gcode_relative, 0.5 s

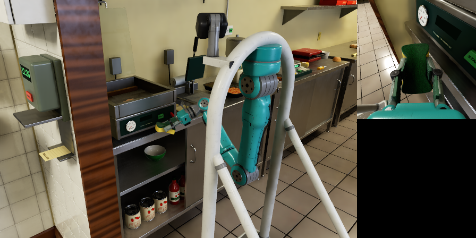R 723 152 959, 41 81 -42, 90 -44 3, 38. Camera -333 1002 1590, 69 -61 -40, -66 -75 0

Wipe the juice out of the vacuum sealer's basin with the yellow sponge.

G91 G1 X10.6 Y-17.9 Z117.9 A-0.7 B1.2 C0.0 S36.3
